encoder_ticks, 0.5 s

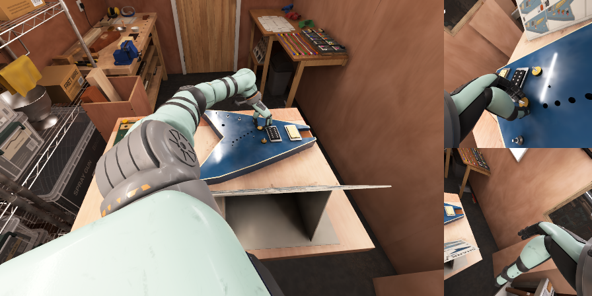R joints 147 42 -86 89 -103 109 -137, 343 37 573, 0 0 -100, 100 0 0, 81, tips 13 -10 103, 18 89 104, 3 90 105. L joints 34 63 -31 47 134 -85 -58, 471 509 58, -1 0 -100, -56 83 1, 17, tips 13 -23 105, 20 -54 106, 6 -53 105. Torso joints 436. Base. Head 60 49. Camera 35 70 605, 32 57 -75, 87 -50 0
3719,2522,1073,3055,880,3285,486,81,13,-10,103,18,89,104,3,90,105,2437,2761,1701,2583,3573,1080,1386,17,13,-23,105,20,-54,106,6,-53,105,436,0,0,2048,2734,2602

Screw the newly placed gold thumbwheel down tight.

3719,2520,1071,3048,880,3285,480,81,13,-10,103,18,89,104,3,90,105,2346,2950,1525,2970,3108,1629,2180,24,13,-20,105,20,-58,106,6,-57,105,434,0,0,2048,2732,2601
